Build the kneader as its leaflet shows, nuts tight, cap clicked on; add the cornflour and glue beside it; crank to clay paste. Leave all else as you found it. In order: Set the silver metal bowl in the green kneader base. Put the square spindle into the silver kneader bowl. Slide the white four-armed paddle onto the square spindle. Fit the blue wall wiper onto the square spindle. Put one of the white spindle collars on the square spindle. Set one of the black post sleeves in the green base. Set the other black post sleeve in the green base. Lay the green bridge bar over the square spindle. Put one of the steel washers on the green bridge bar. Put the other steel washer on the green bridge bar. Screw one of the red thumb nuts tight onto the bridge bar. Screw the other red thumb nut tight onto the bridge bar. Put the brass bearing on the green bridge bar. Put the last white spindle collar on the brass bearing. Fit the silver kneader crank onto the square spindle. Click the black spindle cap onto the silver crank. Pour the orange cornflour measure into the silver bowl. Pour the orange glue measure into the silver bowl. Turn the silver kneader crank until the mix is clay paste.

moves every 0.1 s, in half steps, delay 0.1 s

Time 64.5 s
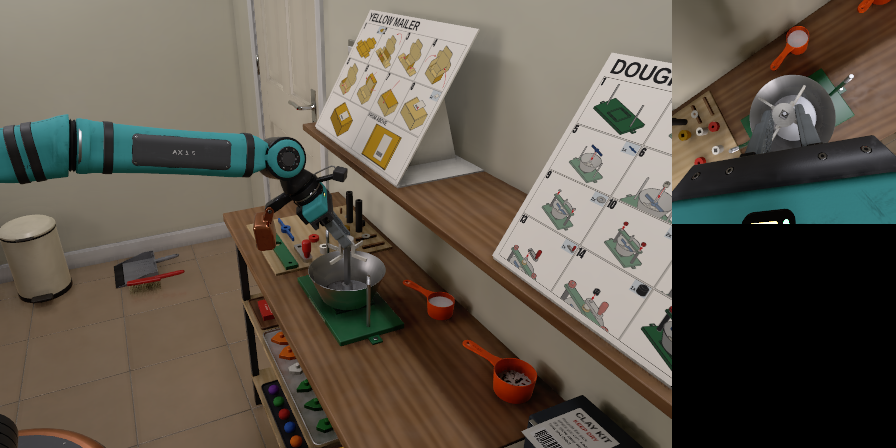C526 R504641506556583505506503400031

R500512500500500502500
hold
hold
hold
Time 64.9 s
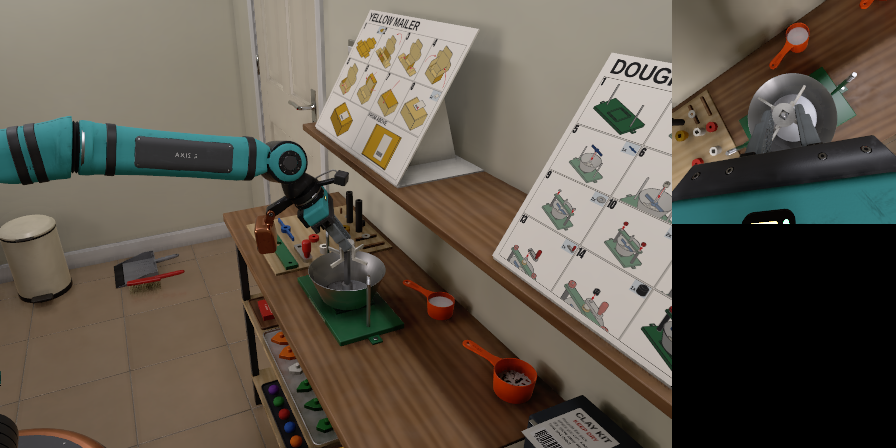C526 R504643506555583505505503400031

hold
R498512498
R498530498
R498556498
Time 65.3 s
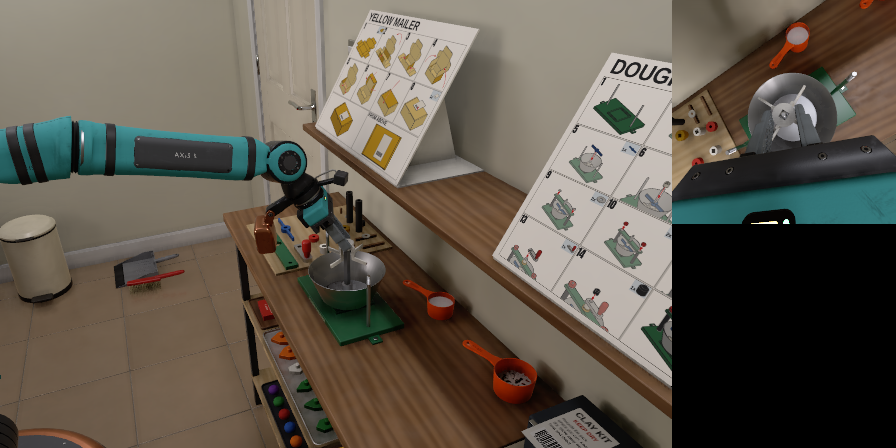C526 R504645506555583505506503400031

R498572498
R498582498
R498582498498498500500
R498572498
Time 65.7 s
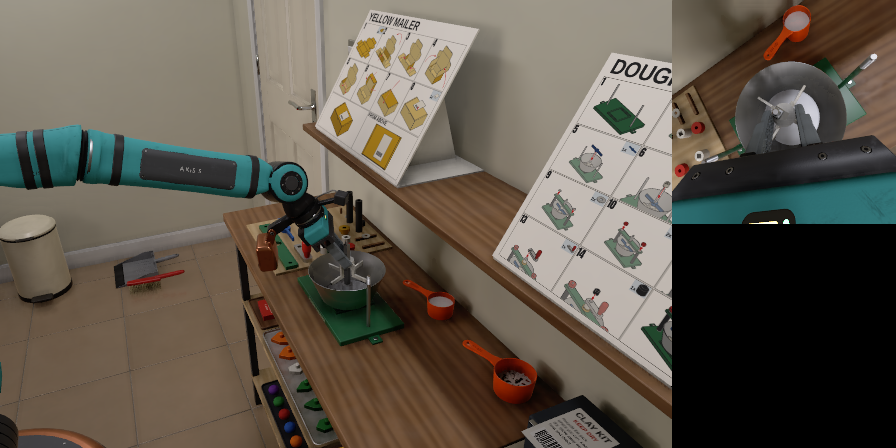C526 R504658505555583505506503400031

R498556498
R498536498
R498524498
hold
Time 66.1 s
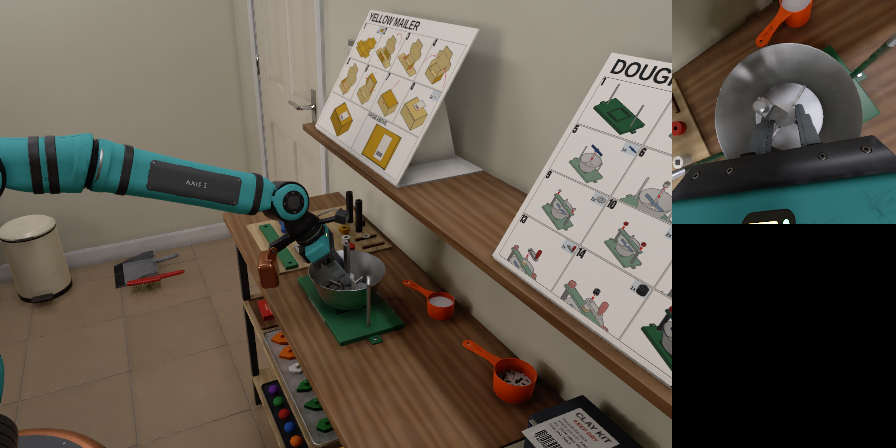C526 R504666505555583505506502400031

hold
hold
hold
R500498500500500500515
hold
